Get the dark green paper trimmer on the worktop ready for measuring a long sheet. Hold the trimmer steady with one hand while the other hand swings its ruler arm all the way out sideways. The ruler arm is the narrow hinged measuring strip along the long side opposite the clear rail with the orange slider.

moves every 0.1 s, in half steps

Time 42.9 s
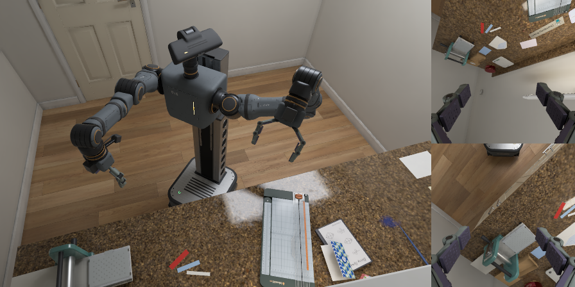C551 R409703371500600500588500452106e418670449 L542657366460570440587508452106e588682443

R500500507 L499498504
R500496507 L499494504
R500490507e500496497 L499488504e500490497
R498480506e500484497 L499478504e501482496
R498470506e500470500 L498468503e499474492
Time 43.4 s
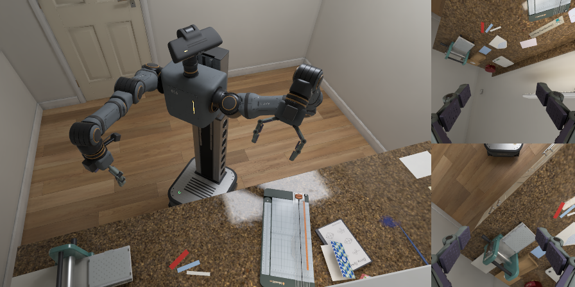C551 R409700371500600500588500452106e418668449 L542655366460570440587508452106e588680444

R501458506e500464497 L498458503e499462494
R501450506e498462496 L499448504e499448502
R500442507e496474489 L499440504e497432513
R498440506e494480488 L499438504e497428518
R498442506e496470492 L499440504e497434510
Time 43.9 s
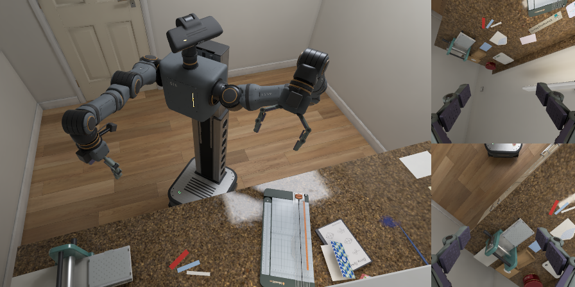C551 R409688371500600500588500452106e417660448 L542643366461570441587508452106e587667446

R498446506e500458497 L498442503e498442503
R501448506e500452500 L500446503e500448497
R501448506e500450500 L500448503e500452497
R501448506e500452500 L499448504e500452497
R500448507e500452500 L499446504e498450499
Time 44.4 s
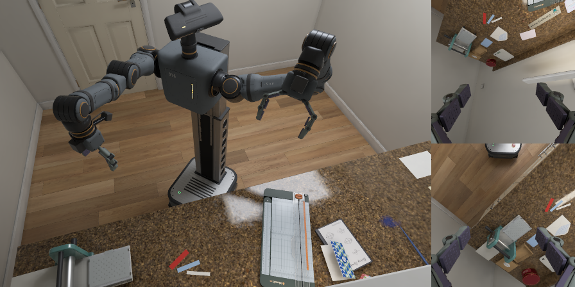C551 R409675371500600500588500452106e417649447 L542630366460570440587508452106e587654446

R500448507e500452500 L498446506e500448500
R498448509e500450500 L498446506e499446502
R500450507e500452500 L498450503e500452497
R498450506e500454500 L498448503e500452497
R499450504e501452498 L499448504e499454494
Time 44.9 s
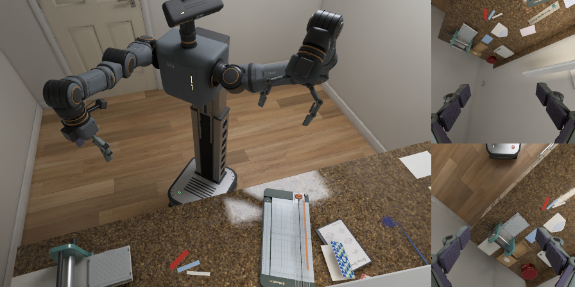C551 R409664371500600500588500452106e417637447 L542618366460570440587508452106e587642446

R501446506e500450500 L499444504e500448500
R500448507e500450500 L499446504e500450497
R500448507e500450500 L499446504e500450497
R498446509e500450500 L499446504e498448499
R500448507e500450500 L499446504e498450499
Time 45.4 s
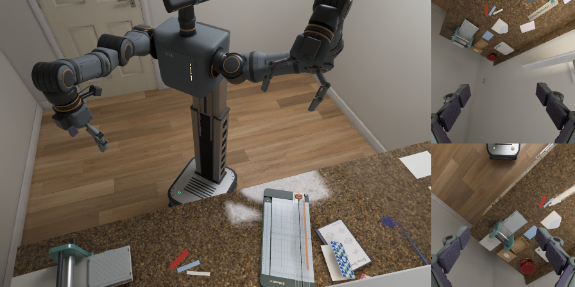C551 R409651371500600500588500452106e417624447 L542606366461570440587508452106e587630446

R500448507e500452500 L499446504e498448499
R500448507e501452498 L499446504e500450497
R500450507e502444501 L498450503e500456493
R500458507e506428509 L498458503e501474478
R500470507e506436509 L499468504e501484476
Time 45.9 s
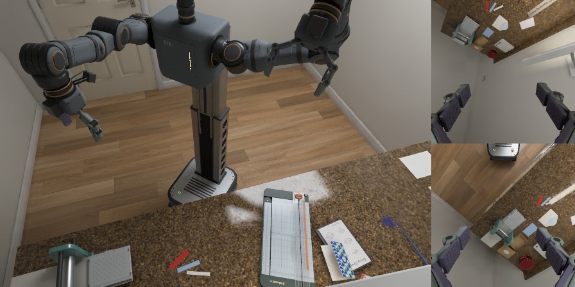C551 R409640371500600500588500452106e417611448 L542595366460570440587508452106e588619445

R500480507e504462505 L499478504e501490486
Re500492500 Le500492497
hold
hold
hold
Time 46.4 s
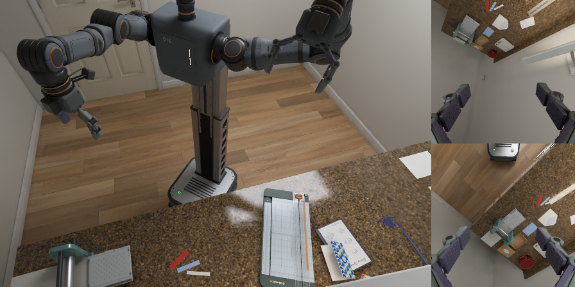C551 R409639371500600500588500452106e418605449 L542593365460570440587508452106e588618443

hold
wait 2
L499500502502498501500
L495506496506496505500
L490512490512492511500
L488522483518488516500
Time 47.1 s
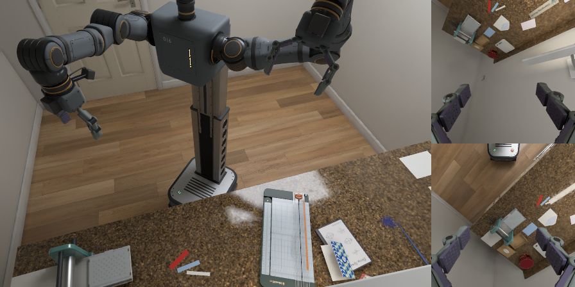C551 R409639371500600500588500452106e418606449 L541594364460571442588513454106e587617443

L484532475526482522500
L481544468532476527500
L478554463539470532500
L476564459546464535500
L477576455554458538500
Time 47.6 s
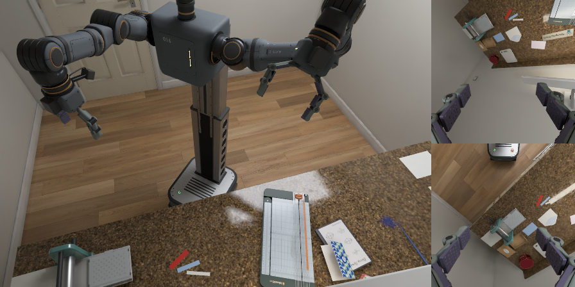C551 R409639371500600500588500452106e418606449 L537606356453575454588543481106e586620436

L477588455561450539500
L480600454568444539500
L481614455574436539500
L486626459579430538500
L492638464583424536500
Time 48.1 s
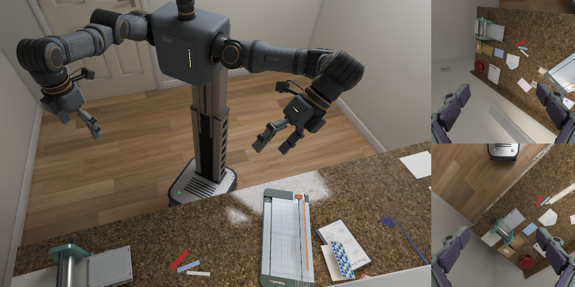C551 R409639371500600500588500452106e418605449 L532631343445579474563560549106e583624427

L499650472590418534500
L506660482595412527500e491542476
L513668493600408524500e493536487
L524672505601404519500e496540489
L533676520602402515500e498552493
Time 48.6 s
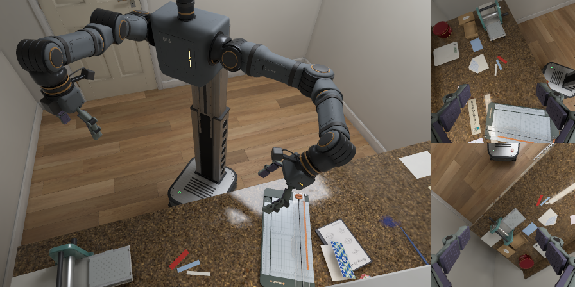C551 R409639371500600500588500452106e418605449 L534669337436577494494503600106e581636422

L543678533602400508500e500554500
L550676546603400503500e501554508
L561672559601400499500
L568664572599400495500
L574654581596402493500
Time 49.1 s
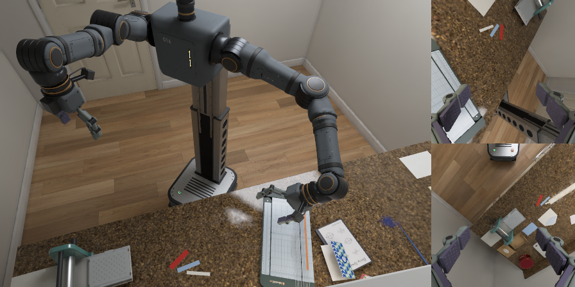C551 R409639371500600500588500452106e418606449 L547712346433574504432436537106e581648424

L578642592591406489500
L580630599585410487500
L581616602579414485500
L581602602573418483500
R498500509 L579586601568424484500
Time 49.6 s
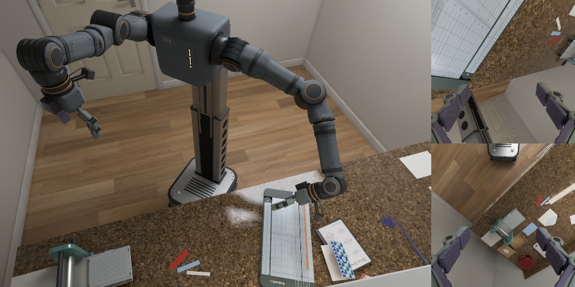C551 R409638371500600500588500452106e417606449 L566743368435576507437451440106e584656431

L573572599559432485500
L566558591552440484500
L558546582544448486500
L549536570537458488500
L541526559528466489500
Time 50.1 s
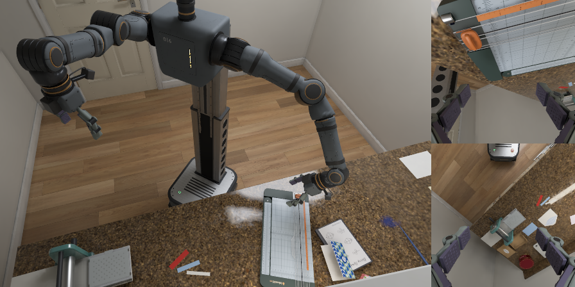C551 R409639371500600500588500452106e417606449 L582758388439579508473489404106e586660438

L530516543519476492500
L518508529512484494500
L506500515
hold
hold
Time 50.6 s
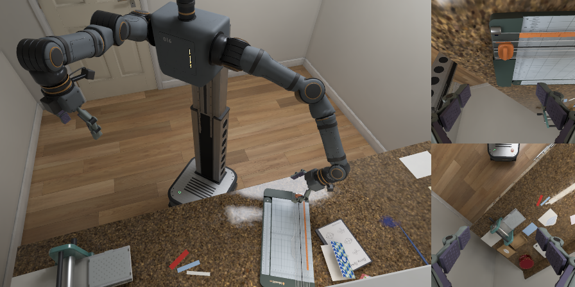C551 R409639371500600500588500452106e417606449 L586760393441580509485500401106e586660440

hold
hold
L496514502498502486460
L493530502498502473460
L495536504496500472460
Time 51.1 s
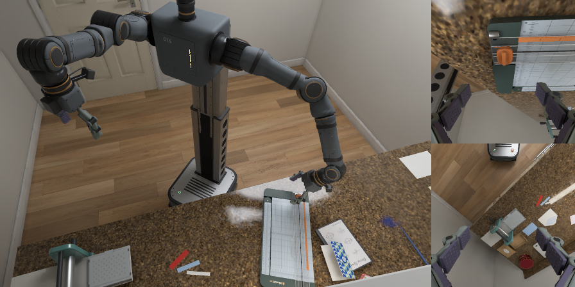C551 R409638371500600500588500452106e417606449 L585764393450586509484501401102e587657439

L495528504496500482500
L498520503496500492467
L498514503
hold
hold
